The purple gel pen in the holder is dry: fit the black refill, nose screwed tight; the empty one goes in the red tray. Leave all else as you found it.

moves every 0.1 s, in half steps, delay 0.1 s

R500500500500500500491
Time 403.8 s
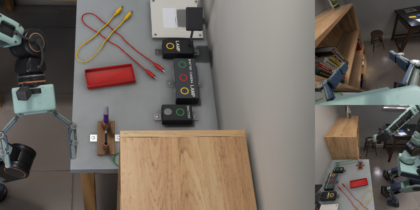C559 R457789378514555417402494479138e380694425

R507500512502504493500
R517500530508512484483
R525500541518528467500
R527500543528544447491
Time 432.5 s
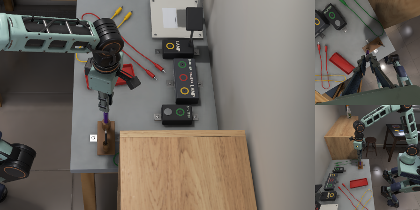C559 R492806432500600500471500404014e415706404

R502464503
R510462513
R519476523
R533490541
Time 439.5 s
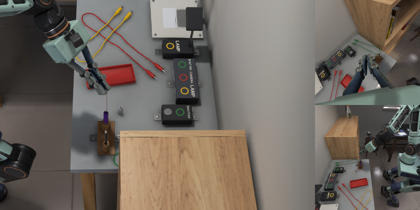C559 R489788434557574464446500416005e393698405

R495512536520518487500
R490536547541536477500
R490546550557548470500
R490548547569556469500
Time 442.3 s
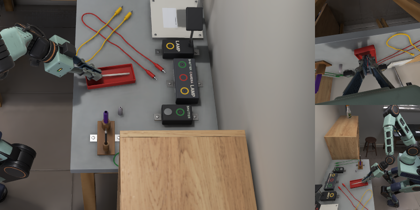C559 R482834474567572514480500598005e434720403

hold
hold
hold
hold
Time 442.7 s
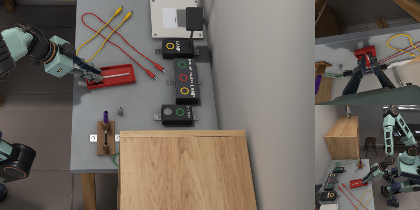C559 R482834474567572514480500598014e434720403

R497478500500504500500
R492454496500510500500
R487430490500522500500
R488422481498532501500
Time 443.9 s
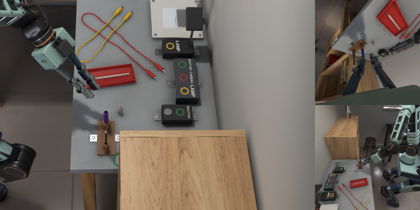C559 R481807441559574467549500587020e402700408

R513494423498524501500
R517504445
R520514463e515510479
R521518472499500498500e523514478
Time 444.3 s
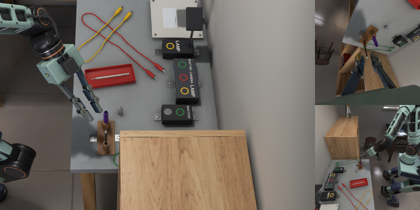C559 R483806424551574456565500576023e400699405

R523520478e527516480
R523520481
R523520481
R520518483
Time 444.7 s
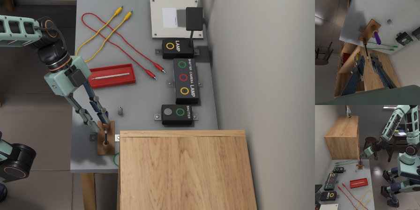C559 R489811418551574456565500576023e407704399

R511510492
R503504498
R500500500
hold
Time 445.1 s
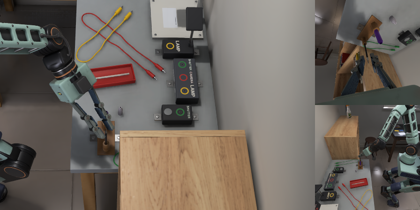C559 R491813416551574456565500576023e408705398

R500500500500500500483
hold
hold
hold
hold
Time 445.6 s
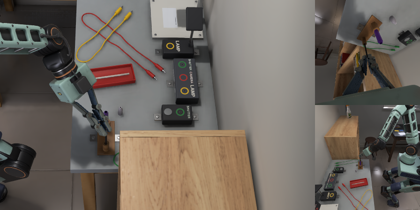C559 R491813416551574456565500576006e408705398

hold
R500496500
R500480500
R500460500
R500440500e449476515
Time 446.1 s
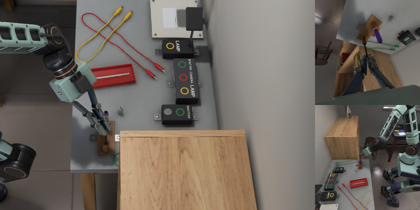C559 R491809416551574456565500576005e404702400

R501426502e440476520
R502422509e443478525
R500430520e458484521
R500442537
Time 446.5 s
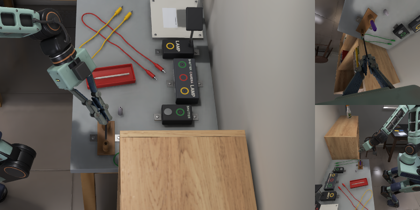C559 R491796417551574456565500576005e394698404

R498456551
R499474556
R499490548
R499506538
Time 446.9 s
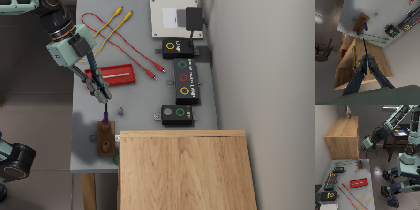C559 R491786427551574456565500576005e392697409

R499512528
R500510517
hold
hold
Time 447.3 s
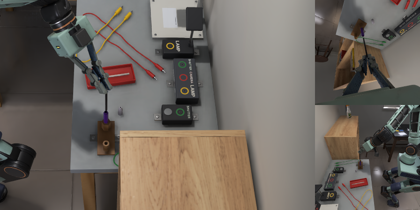C559 R490787434551574456565500576005e396697411

hold
hold
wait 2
R497508502
R495514504
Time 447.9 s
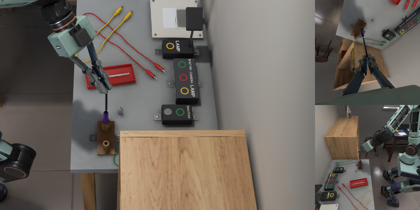C559 R490788434551574456565500576005e397698411

R497514502
R502508499
R503506498
R503506498
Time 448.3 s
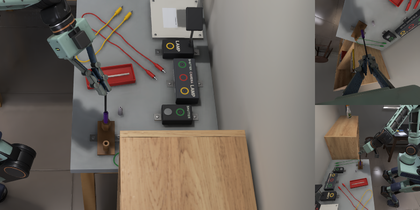C559 R490790434551574456565500576005e398698411

hold
R500504500
R498504501e508502494
R498506501e508504494
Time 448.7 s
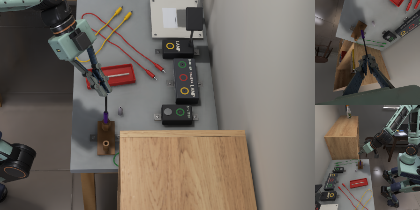C559 R490791434551574456565500576005e399698410

hold
hold
hold
R500516500
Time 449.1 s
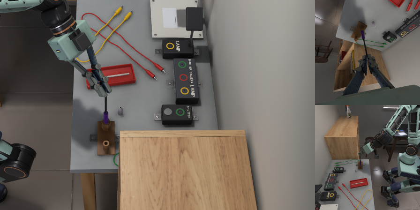C559 R490792434551574456565500576005e400699410

R500536500
R500552500
R500558500e547520490
R498556501e549522489
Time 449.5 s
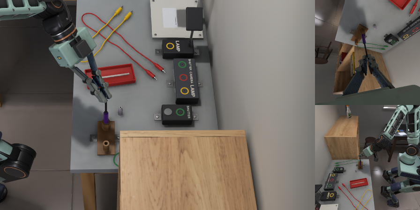C559 R490800434551574456565500576005e405700409

R498550501
R498538501
R500528500
R500516500
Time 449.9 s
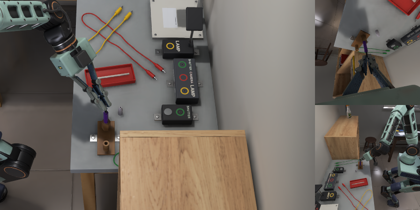C559 R490810434551574456565500576005e414705408

R500506500500500500517
hold
hold
hold
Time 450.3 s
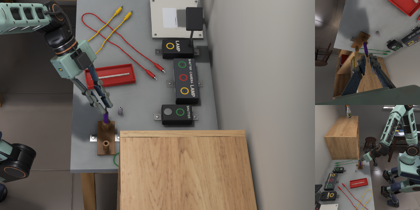C559 R490811434551573456565500576022e416706408

hold
hold
hold
hold
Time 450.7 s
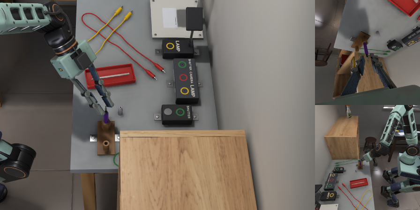C559 R490811434551574456565500576023e416706408

R492484509
R483468518498498501500
R494462522494490509500
R513470520489480518503
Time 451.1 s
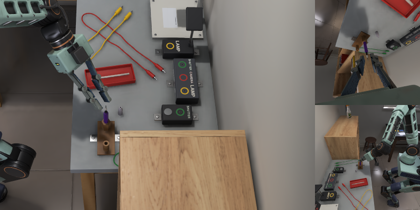C559 R488807436551574456564502577023e412704409

R525482517476460535503e527518480
R528490514467438549500e543530471
R526494511466428555500e545532469
R523494511469426555500e543532473
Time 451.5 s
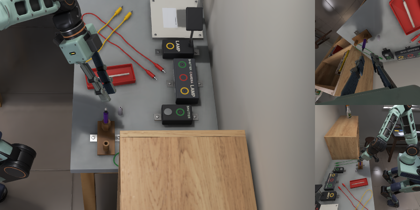C559 R493803440543580458529532590026e416707406

R523496511472424553500e541536475
R524498509475420553500e544540475
R523502508478418551500e543540478
R523506511480414550503e543544481
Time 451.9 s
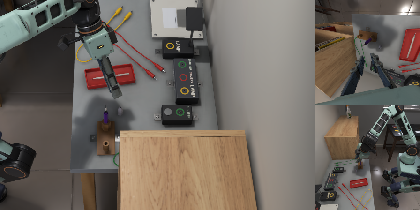C559 R498802442531588463461547579026e426715400

R520512510483412548500e540546480
R516518508486412545500e539546479
R512522506491410542500e533546478
R509524506494408539500e529546476
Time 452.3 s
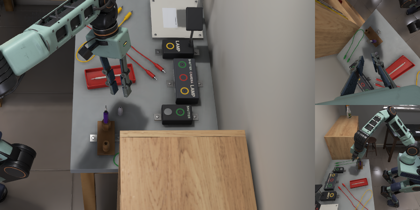C559 R502805444520593470409529529029e435725396

R504526502496408538500e524546472
R501526502499408533500e521546472
R500526500503406530503e517548470
R500526500504404529500e517550470
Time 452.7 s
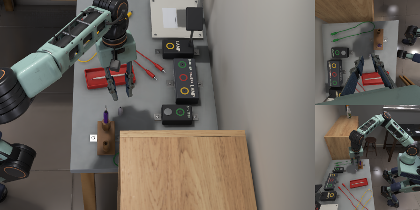C559 R502811444511597480408503462029e441735390

R500526503508404524500e515548469
R498526501510404520500e510548470
R500528500510404517500e509550471
R501528502512408513500e510552473
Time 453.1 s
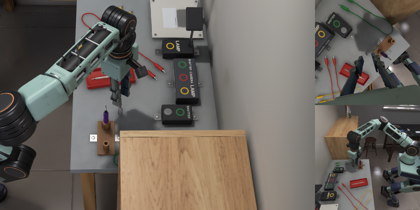C559 R502817444504600491457494410032e444746383

R498530501512424509500e507546475
R500532500508444504503e503538480
R501520502506470501503
R500508500
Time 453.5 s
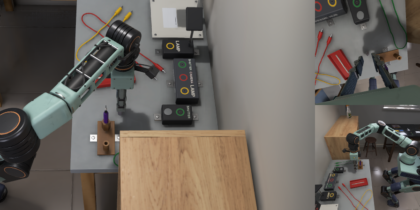C559 R502823445500600500507500400035e446756378

hold
hold
hold
hold
R500516500500500500495
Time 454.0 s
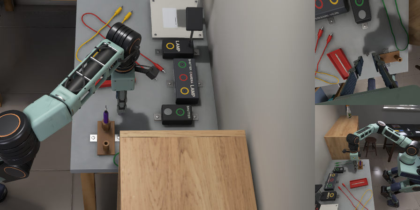C559 R502824444500600500508500400035e446757377

R500534500500500500492
R500542500
R500538500500500500497
R500534500
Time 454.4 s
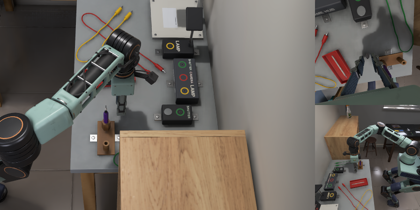C559 R502831444500600500508500400026e446759377

R498530501e503516498
R500518500e503514498
Re502506499
hold
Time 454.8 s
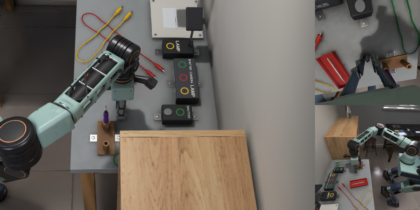C559 R502836444500600500508500400024e447762377

R498500501500500500476
hold
hold
hold
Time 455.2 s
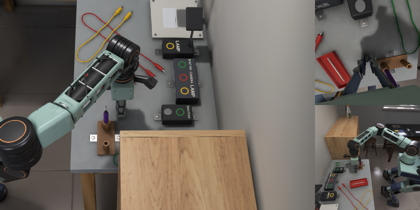C559 R502836445500600500508500400014e447762377

hold
hold
hold
hold
R500480500
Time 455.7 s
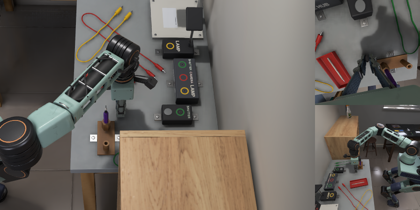C559 R502836445500600500508500400013e447762377

R500458500
R500434497e494472505
R502418499e493468508
R500408500e492458513
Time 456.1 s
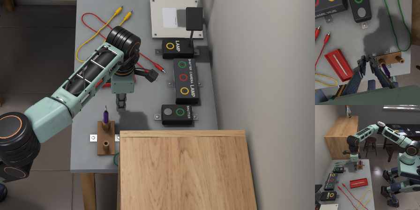C559 R502825444500600500508500400013e446758377

R500406500e492456516
R499412498e491460514
R495424494e490466510
R486448481e482476493
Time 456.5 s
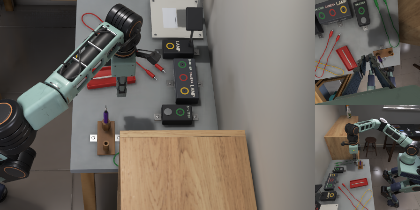C559 R502805444500600500508500400013e444749380

R475470466e474484475
R467490455e467494459
R464502455e467500455
R469510461
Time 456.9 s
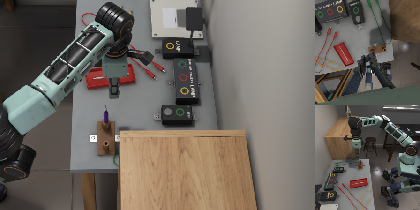C559 R495800435500600500508500400013e436745372

R480514473
R490510487
R496502495
hold
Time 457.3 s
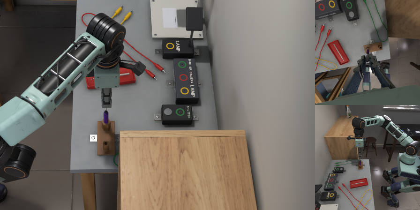C559 R492801432500600500508500400013e433746368

R500500500
R500502500
R500512500
R500526500
R500536500
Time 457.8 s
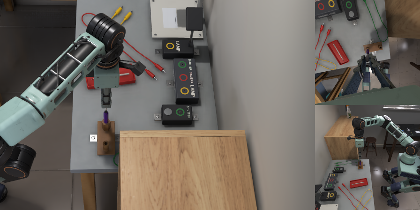C559 R492802432500600500508500400013e433746368

R500536500
R500530500e504516495
R500524500e504516495
R500518500e502512496
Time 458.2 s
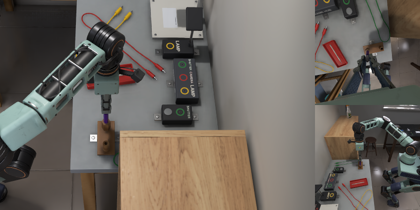C559 R492810432500600500509500400013e434749367

R500514500
hold
R500502500
hold
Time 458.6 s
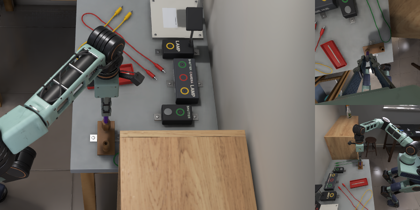C559 R492813432500600500508500400013e434751366

hold
R500502500500534500500
R500502500500570500500e492480503
R500502500500594500500
R500502500500604500500e489468508
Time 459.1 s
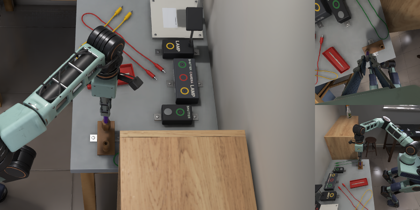C559 R492813432500600500483500402013e433749367

R500502500498608501500
R500504500501612502500e488464514
R500504500501610502500
R500504500500610500500e485464516
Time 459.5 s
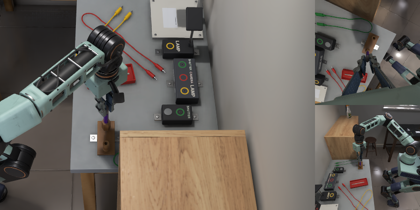C559 R492813432500600500411500454013e430738370

R500504500498610501500
R500504500501610502500e485462521
R500504500501610502500
R500504500500610500500e486462525
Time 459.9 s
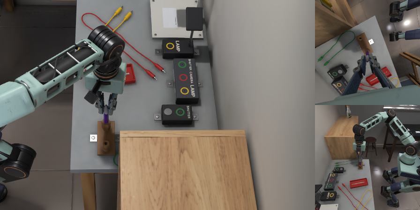C559 R492813432500600500403500524013e427732374

R500504500498610501500
R500504500501610502500e485464531
R500504500501608502500
R498504501500612500500e486466535
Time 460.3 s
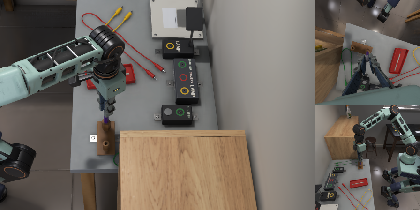C559 R492813431500600500452500588013e424724380

R498504501498612501500
R500504500500612500500e489470538
R500504500500610500500
R500504500501608502500
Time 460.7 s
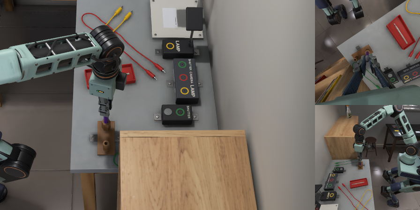C559 R492813432500600500534500594013e421716388

R500504500501610502500e492478536
R500504500498610501500
R498504501498608501500e493482535
R498506501500602500500
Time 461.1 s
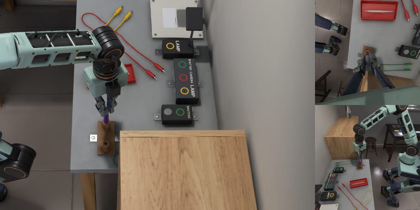C559 R492812431500600500592500539013e418711397

R500504500500580500500
R500504500498556501511
R500504500498532501500
R498502501500510500500
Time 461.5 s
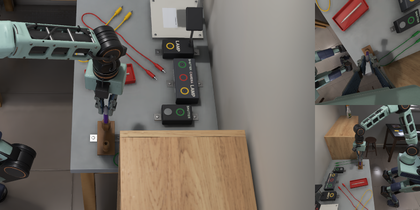C559 R492813431500600500598500478016e417708402

R498500501
hold
hold
R500500500500464500500e502506483
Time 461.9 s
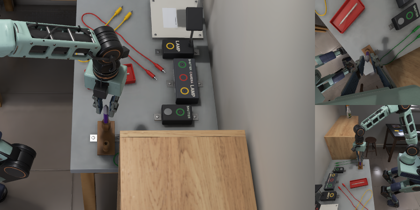C559 R492813432500600500597500474024e417708403

R500500500500428500500
R500500500500406500500
R501500502502396499500e508518464
R500500500502390499500
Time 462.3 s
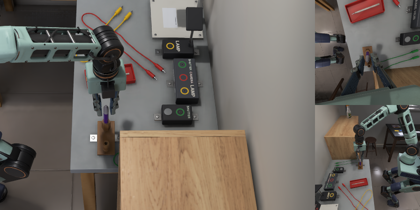C559 R492813432500600499596500528024e418710399

R502500499500390500500e512524459
R501500502500390500500
R500502500500390500500e512530459
R498500501500390500500
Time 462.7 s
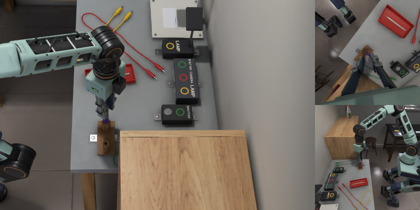C559 R492813432500600500544500590024e420715390

R500500500500388500500e515534459
R500500500500390500500
R500502500500390500500e515538464
R500500500500390500500
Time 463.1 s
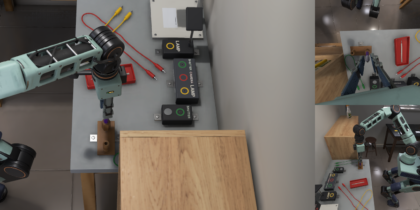C559 R492813432500600500463500593024e423721382

R500500500500390500500e516540468
R500500500500392500500
R500502500500390500500e517542472
R500500500500390500500
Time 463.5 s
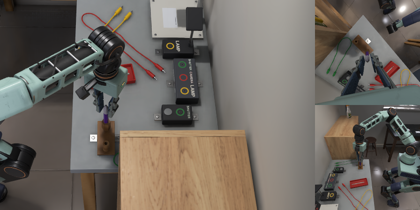C559 R492813432500600500403500525024e427732373

R500500500500390500500e515540479
R500500500500390500500
R500502500500390500500e514542482
R500500500500390500500
